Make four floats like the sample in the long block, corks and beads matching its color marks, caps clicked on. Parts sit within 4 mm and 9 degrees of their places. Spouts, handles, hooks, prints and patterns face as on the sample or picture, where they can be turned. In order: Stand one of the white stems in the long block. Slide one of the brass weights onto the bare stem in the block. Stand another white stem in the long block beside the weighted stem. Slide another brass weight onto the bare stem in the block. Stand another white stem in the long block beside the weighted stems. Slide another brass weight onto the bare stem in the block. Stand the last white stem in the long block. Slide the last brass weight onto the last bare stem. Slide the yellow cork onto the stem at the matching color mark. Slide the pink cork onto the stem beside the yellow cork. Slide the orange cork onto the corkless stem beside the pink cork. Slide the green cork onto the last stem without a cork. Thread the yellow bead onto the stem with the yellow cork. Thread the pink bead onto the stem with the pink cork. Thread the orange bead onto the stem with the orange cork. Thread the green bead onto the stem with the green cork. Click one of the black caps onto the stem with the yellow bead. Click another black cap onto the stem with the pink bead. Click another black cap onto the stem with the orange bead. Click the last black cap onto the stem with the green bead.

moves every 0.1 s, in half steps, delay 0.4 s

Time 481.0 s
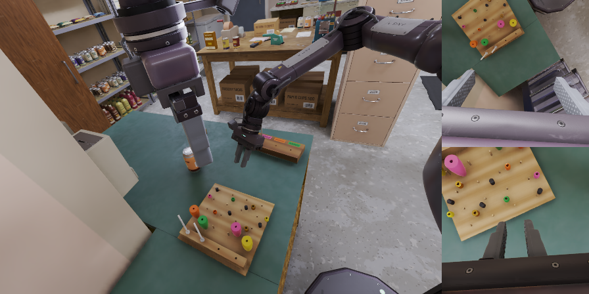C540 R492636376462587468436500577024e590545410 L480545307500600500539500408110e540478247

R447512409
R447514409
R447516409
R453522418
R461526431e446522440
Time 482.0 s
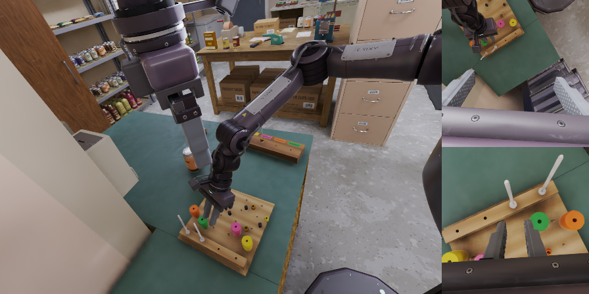C540 R464647329462587468436500577024e552555385 L480545306500600500539500408110e540478247

hold
hold
hold
hold
hold
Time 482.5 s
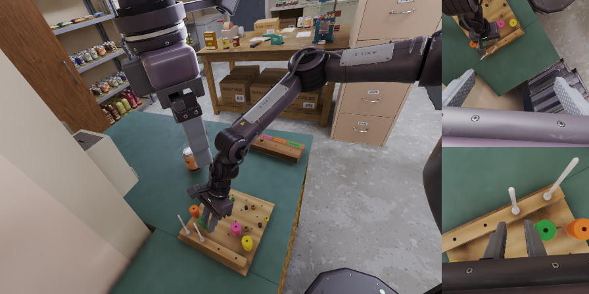C540 R463650327461586468436500577024e550557381 L480545307500600500539500408110e540478247

R502498502
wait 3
R493510491
R483522482
R479526479
R479522479
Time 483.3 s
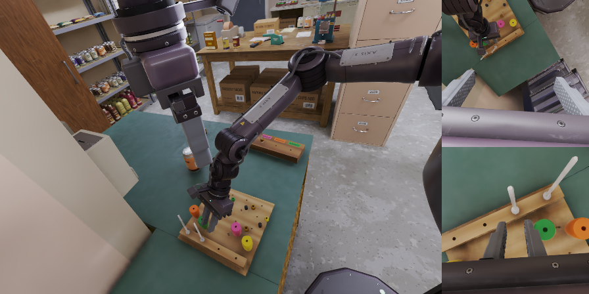C540 R463650327461586468436500577024e550557382 L480545306500600500539500408110e540478247

R485514484
R493506491500500500500
hold
R502500500
R502498500500500500476
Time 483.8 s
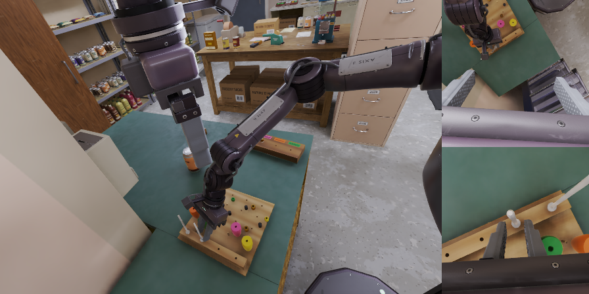C540 R457656323461586468436500576024e546561374 L480545306500600500539500408110e540478247

hold
hold
hold
hold
hold
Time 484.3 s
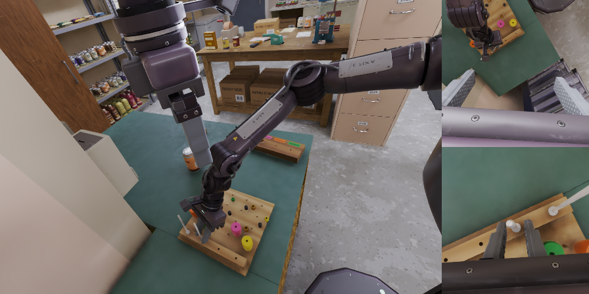C540 R456657322462586468436500576024e545562372 L480545306500600500539500408110e540478246

hold
hold
R502478500
R504458501
R509450507
R517452516
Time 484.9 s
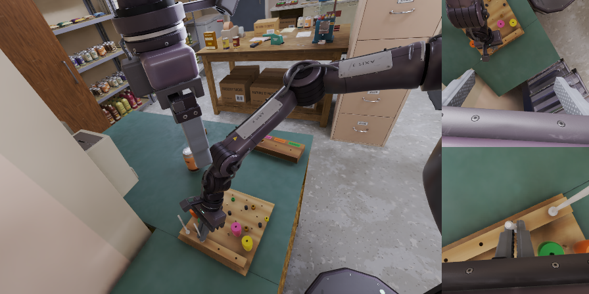C540 R456657322462586468436500576004e545562372 L480545306500600500539500408110e540478247

R534462539
R555474564
R565484579
R569492582
R571498582
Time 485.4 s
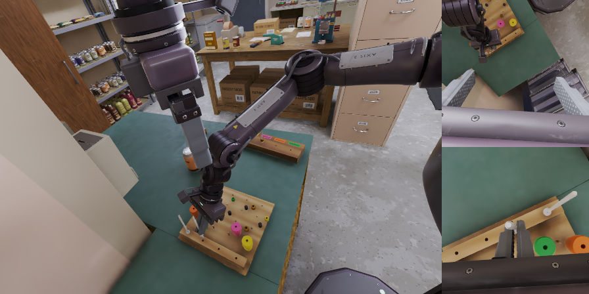C540 R458647324461586468436500577004e547556377 L480545306500600500539500408110e540478246

R569502582
R569502582
R569500582
R569500582
R569502580
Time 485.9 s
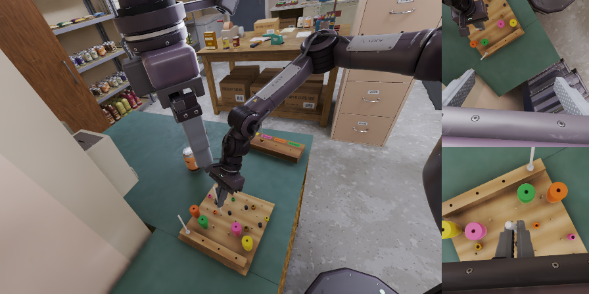C540 R475644345461586468436500577004e564552397 L480545307500600500539500408110e540478247

R569502580e566486524
R569500580
R567500581
R569502580
R569502582
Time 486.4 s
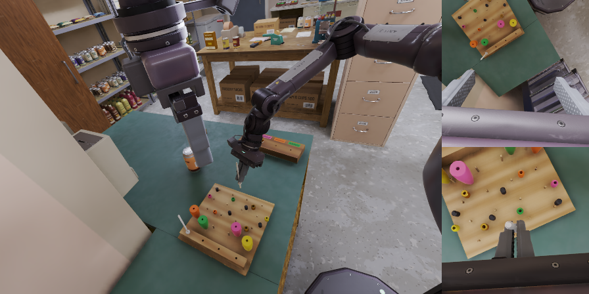C540 R493644369461586468436500576004e586550409 L480545307500600500539500408110e540478247

R569500582
R567500583
R567500581
R569500580
R569502580
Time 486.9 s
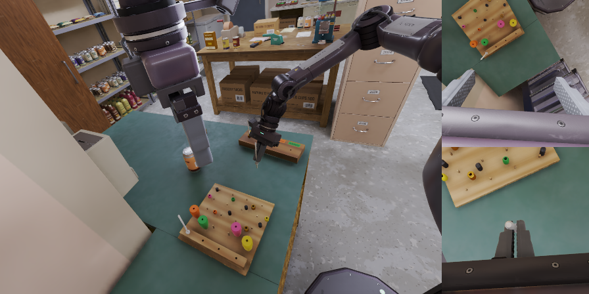C540 R512645392461586468435500576004e606548413 L480545307500600500539500408110e540478247

R564502575
R557500568
R544498550
R529498530
R517498516
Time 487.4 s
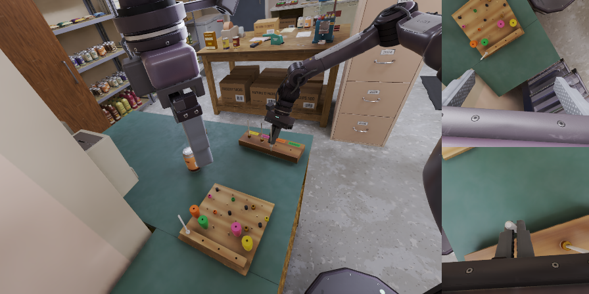C540 R531645416461586467436500576004e621548412 L480545307500600500539500408110e540478247

R509498509
hold
hold
hold
R502498498
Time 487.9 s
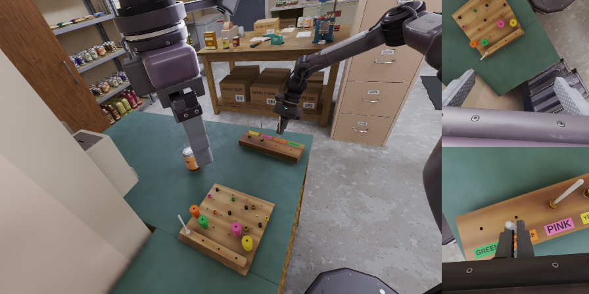C540 R541646429461586468435500576004e624549412 L480545307500600500539500408110e540478247

R499498496
R490500487
R481500479
R479502479e480496501
R483504482e480494503
R490506489
R499508494
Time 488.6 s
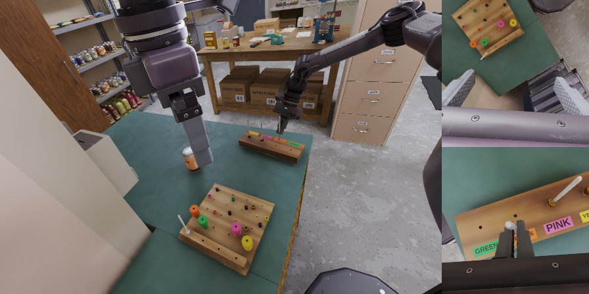C540 R541646429462586468436500576004e624549412 L480545307500600500539500408110e540478247

R501508496
R502510498
R502522498
R502530498502500500500
R502526498
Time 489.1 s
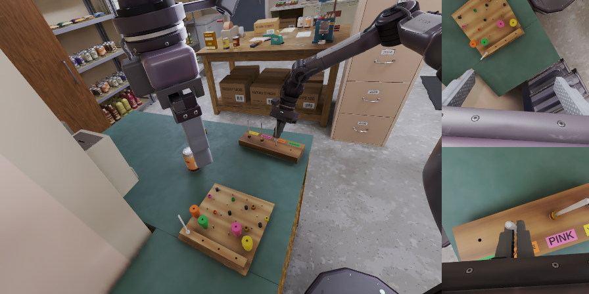C540 R537648425462586468435500576004e621548412 L480545307500600500539500408110e540478247

R502516498500500500513
R502506498
R502500498
hold
hold
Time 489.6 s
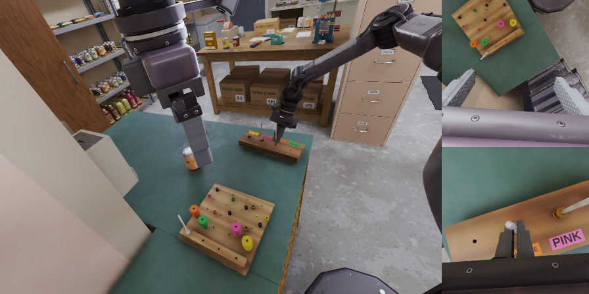C540 R537655425462587468435500576004e618550413 L480545307500600500539500408110e540478247

hold
hold
hold
hold
hold
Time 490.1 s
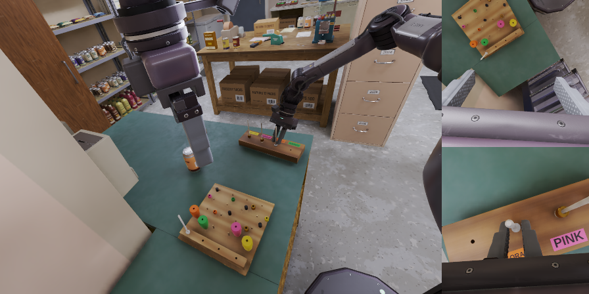C540 R537656425462586468435500576017e617550413 L480545307500600500539500408110e540478247

R501496496
hold
R501498496
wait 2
R506476501
R511452506502500500509
R516426512
R522408511500500500500
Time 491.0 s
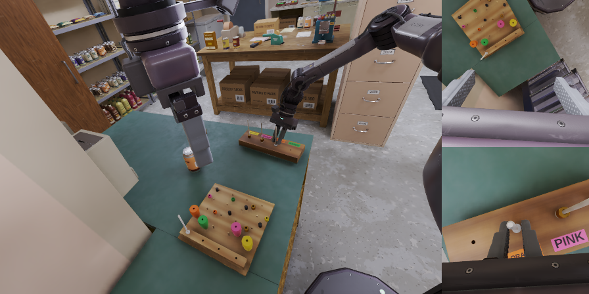C540 R537656425462586468435500576017e617550413 L480545307500600500539500408110e540478247

R519404505
R511414492
R495438470
R480464448500502498500
R466492426
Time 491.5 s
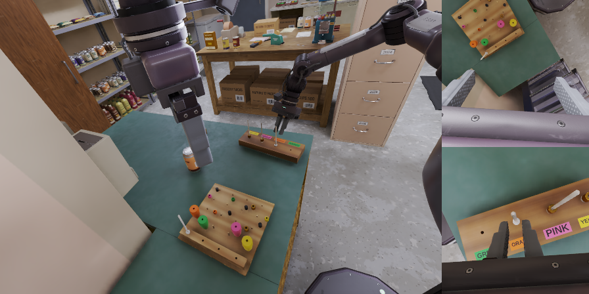C540 R540641428461587468436499577025e626548411 L480545307500600500539500408110e540478247

R458514411500502500500
R453524406
R453526404498502502500
R453526406500504502500
R453526408500504500500
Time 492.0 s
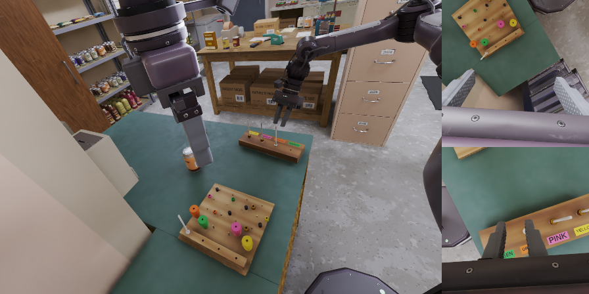C540 R537628418462587469436500577026e631547410 L480545307500600500539500408110e540479247

R453524406
R453526406500502500500
R453526406e422498504
R453526406500502502500
R453524408500502502500
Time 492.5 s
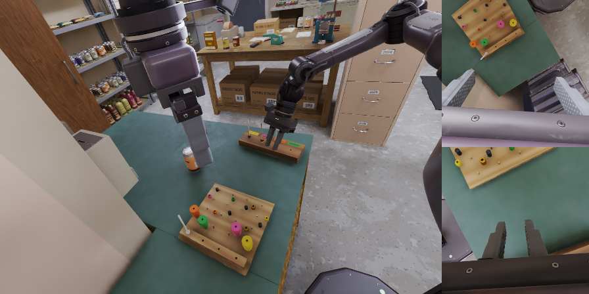C540 R524635392461587470438500579026e622547412 L480545307500600500539500408110e540478247

R455526408500502500500
R453526408500502500500
R453526408500504502500
R453528408e408522466
R454528410
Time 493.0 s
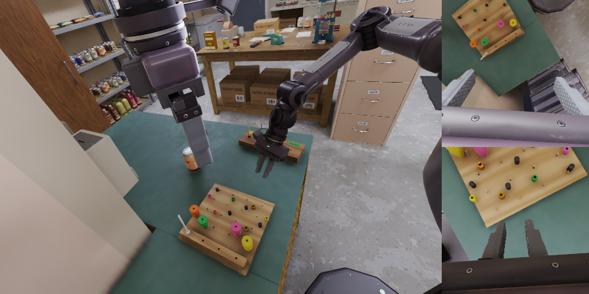C540 R511643366460587470440500580026e601549412 L480545307500600500539500408110e540478247

R459532417500502500500
R467536430
R479534455
R490526475
R496516490
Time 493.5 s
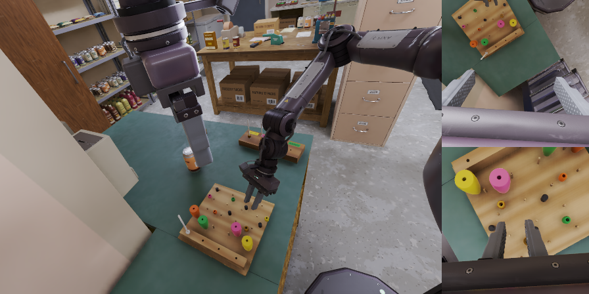C540 R497651341460587471442500581026e576555404 L480545307500600500539500408110e540478247

R502510498
R502504498
hold
hold
hold
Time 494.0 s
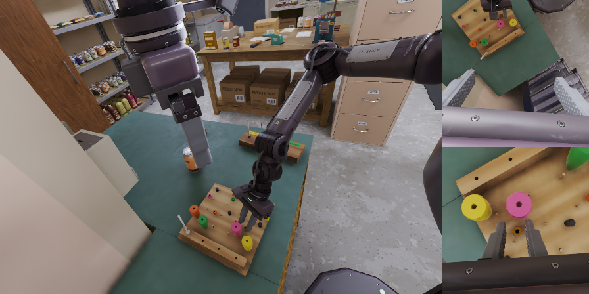C540 R492660330459587471442500582026e566561397 L480545307500600500539500408110e540478247

hold
hold
R502500502
hold
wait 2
R502510500
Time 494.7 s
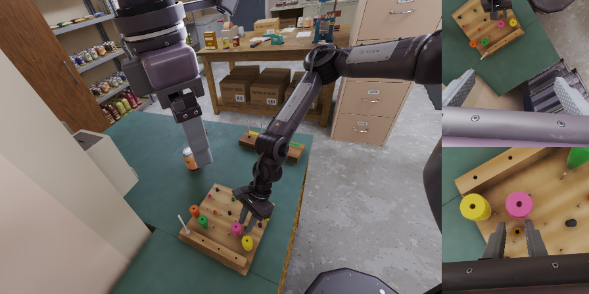C540 R492661330459587471442500582026e566562397 L480545307500600500539500408110e540478247

R502520500
R504520499
R502516498
R500512498
R502508498
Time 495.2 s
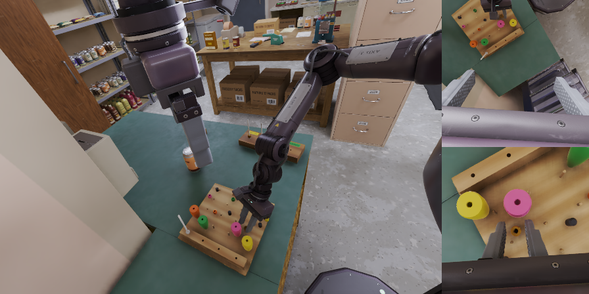C540 R492662331459587471442500582026e566562397 L480545307500600500539500408110e540478247

hold
hold
R502498498500502500474
hold
hold
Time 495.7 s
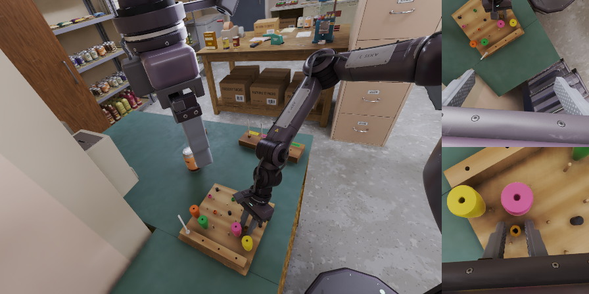C540 R492666331459587471442500582026e566565396 L480545307500600500539500408110e540478247

hold
hold
hold
hold
hold
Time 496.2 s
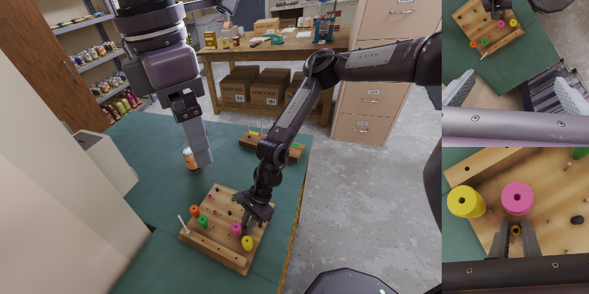C540 R492666330459587471443500582015e566565395 L480545307500600500539500408110e540478247

R505482507
R511464519500498502500
R525452543
R539450567500496500500
R545454580500494500500e568456544
R547460584
R548464586500496498500
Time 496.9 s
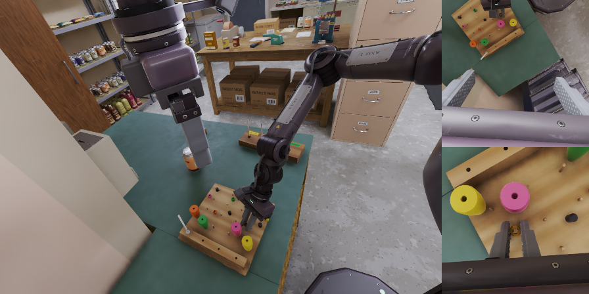C540 R493663333459587471443500582014e568563398 L480545306500600500539500408110e540478247

R546468588500494498500
R546468586
R548468586502496500500
R550468585502494500500
R548468586
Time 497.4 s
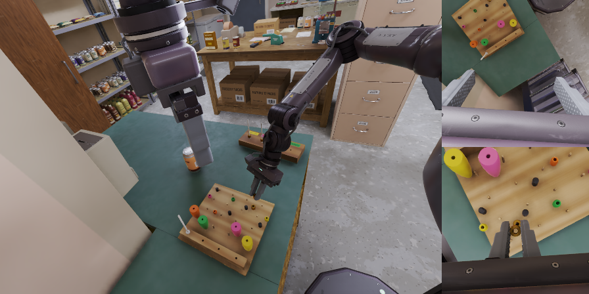C540 R504651355460586470440500580014e588552410 L480545307500600500539500408110e540478247

R546466588500496500500
R548468586500494500500
R548468586
R546466586500496498500
R548466586500496498500
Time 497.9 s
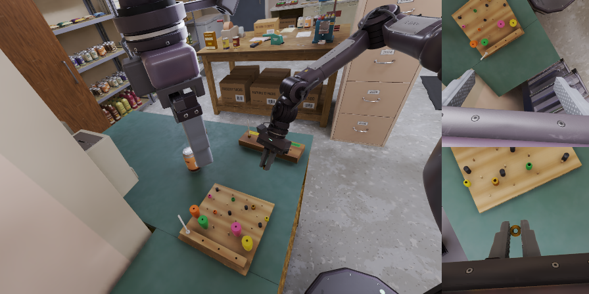C540 R517642379461587468436500577014e611548413 L480545307500600500539500408110e540478247

R548468586502496500500
R546468586502494500500
R545468584
R540474575500496500500
R530482562500496500500
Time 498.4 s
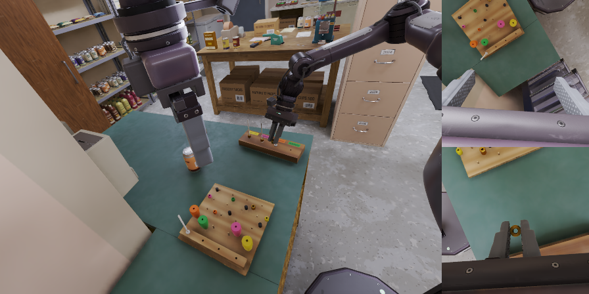C540 R530633404463586466433500574014e626547411 L480545307500600500539500408110e540478247

R514496536
R500508514502498498500
R494510499e481492505
R495506493e486492500
hold
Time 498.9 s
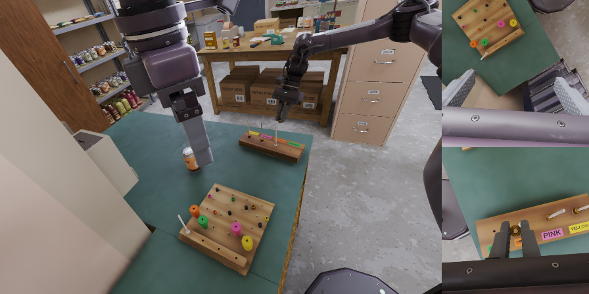C540 R541626427464586465430500571014e628547411 L480545307500600500539500408110e540478247

R501498496
hold
hold
hold
hold
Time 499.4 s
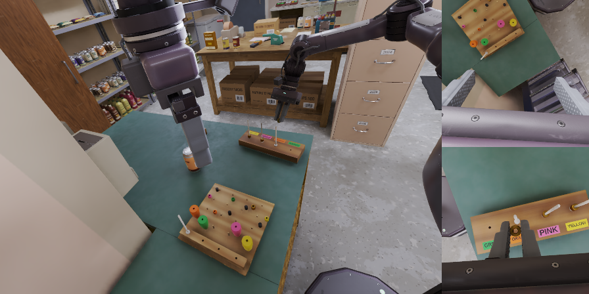C540 R540628428465587465429500571014e625546411 L480545307500600500539500408110e540478247

R501498496
R501498494
hold
hold
hold
R492498489
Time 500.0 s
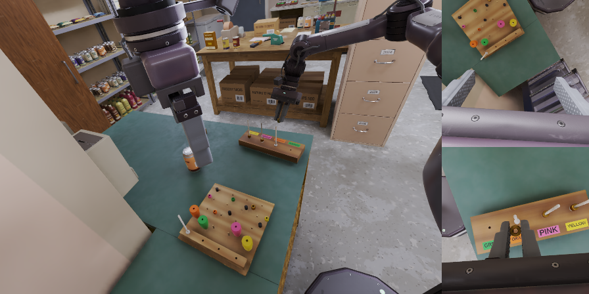C540 R540628428465587465429500571014e625546411 L480545307500600500539500408110e540478247

R483500480
R482502478500500502500
R487502484
R495506491
R499508494
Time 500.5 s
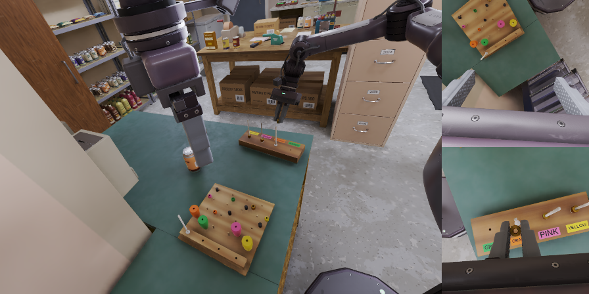C540 R539628427465587465429500571014e625546412 L480545307500600500539500408110e540478247

R501508496
R502512498
R502532498
R502552498
R502566498
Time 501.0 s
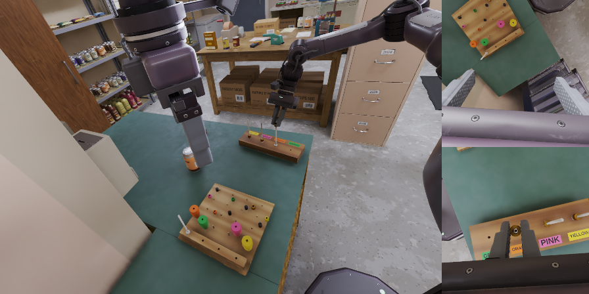C540 R536631424464587465429500571014e624546412 L480545307500600500539500408110e540478247

R502574498
R502572498
R502562498
R501540496
R501520496500500500510
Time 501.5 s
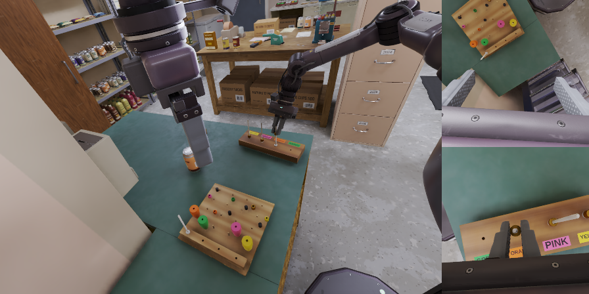C540 R536644424465586464429500571014e620547412 L480545307500600500539500408110e540478247

R502508498
hold
hold
hold
hold
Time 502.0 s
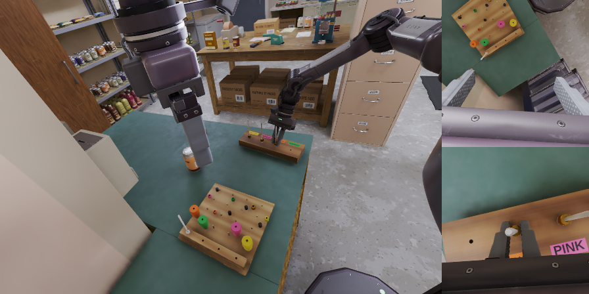C540 R536657424465586464429500571014e614551413 L480545307500600500539500408110e540478247

hold
hold
R499478494
R494456489
R480442475500504500500
R465438457500506500500
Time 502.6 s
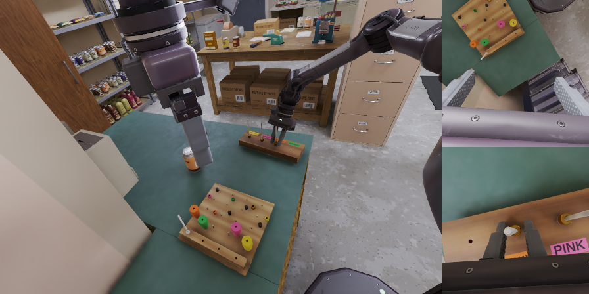C540 R536657424465586464429500571024e614551413 L480545307500600500539500408110e540478247

R448446441500508500500
R437462431500508500500e476490502
R431474424500508500500e462488504
R431480424500510500500
R431480424500512500500
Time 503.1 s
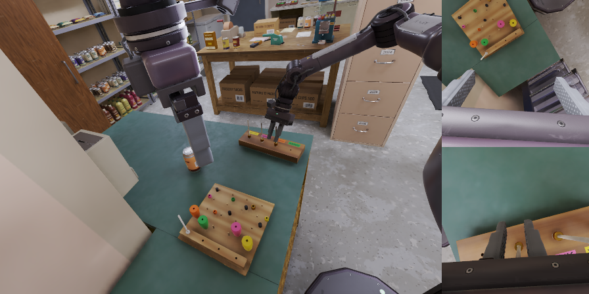C540 R530644418463586466432500573024e618549413 L480545307500600500539500408110e540478247

R433480423500510500500
R431480424500510502500
R431480424500510502500
R431480424500510500500
R431480424500510500500
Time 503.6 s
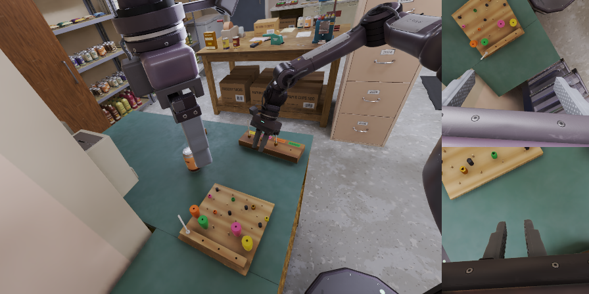C540 R511638397461587469439500579024e609547413 L480545307500600500539500408110e540478247

R431480424500510500500e422494482
R431480424500510500500
R432480426500510502500
R434480425500510502500
R433480423500510500500
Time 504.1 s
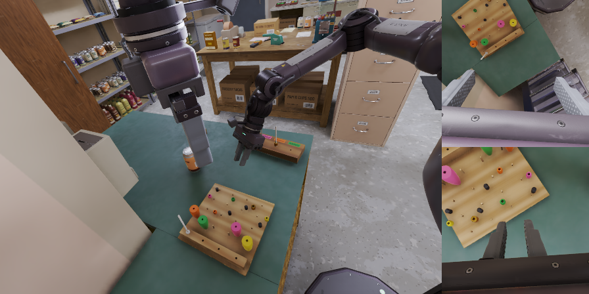C540 R492633376458587473447500585024e592547411 L480545307500600500539500408110e540478247

R433480423500510500500
R431482424500510502500
R431484424500510502500
R436498427500510500500
R441514432500510500500e432510428
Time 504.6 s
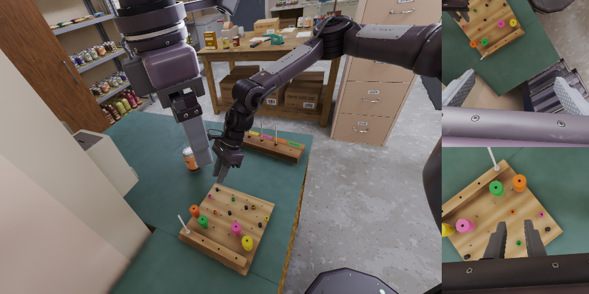C540 R472628356455587477455501589024e571546402 L480545307500600500539500408110e540478247

R453540447500508502500
R466562463500506502500
R485578480
R495576493
R502560500
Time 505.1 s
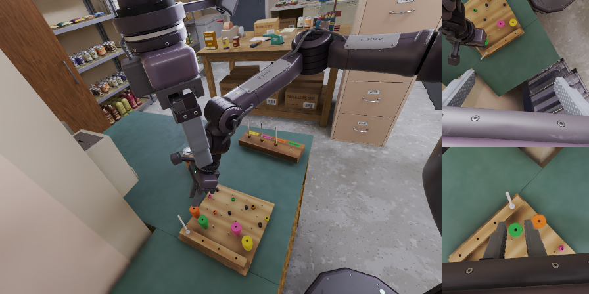C540 R454629336453586481464501593024e552547385 L480545306500600500539500408110e540478247

R504538501
R504520501
R502510500
R502504500
hold
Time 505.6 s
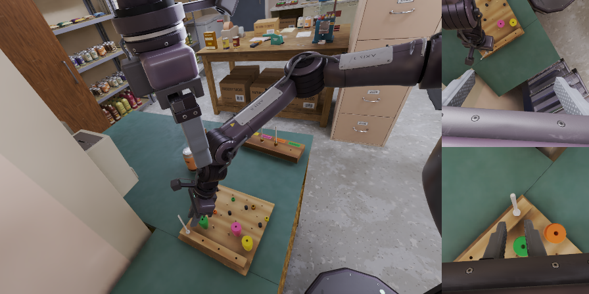C540 R450648332453586482466501594024e546558375 L480545307500600500539500408110e540478247

hold
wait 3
R504498501
hold
hold
hold
